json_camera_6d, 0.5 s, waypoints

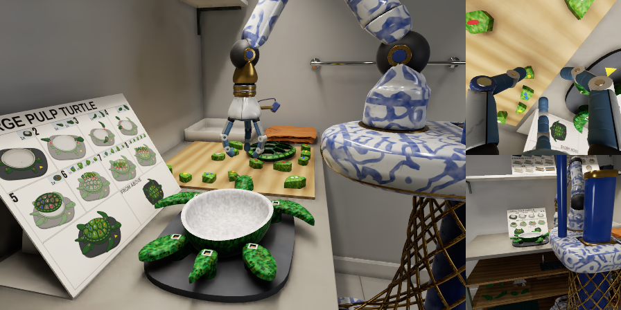R 33 -12 865, 1 96 29, -21 29 -94, 59, tips 0 -38 147, 32 19 147, -33 19 147. Base. Camera 1149, -1 -96 -29
{"arm": {"position": [0.033, -0.012, 0.865], "rotation": [0.979, 0.048, -0.200, -0.205, 0.286, -0.936], "gripper": 0.059, "thumb": [0.000, -0.038, 0.147], "index": [0.032, 0.019, 0.147], "middle": [-0.033, 0.019, 0.147]}, "base": [0.000, 0.000, 0.000]}

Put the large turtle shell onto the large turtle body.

{"arm": {"position": [0.100, -0.061, 1.037], "rotation": [0.977, 0.050, -0.209, -0.214, 0.286, -0.934], "gripper": 0.059, "thumb": [0.000, -0.038, 0.147], "index": [0.033, 0.019, 0.147], "middle": [-0.033, 0.018, 0.147]}, "base": [0.000, 0.000, 0.000]}
